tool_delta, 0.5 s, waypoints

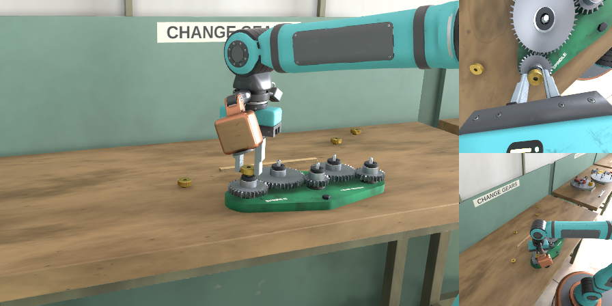R 45 330 952, 0 100 0, 92 0 -39, 29. Base. Camera 408, 1 30 95, 100 -2 0

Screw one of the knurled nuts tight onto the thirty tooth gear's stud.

R500500500500500642471 B500500500
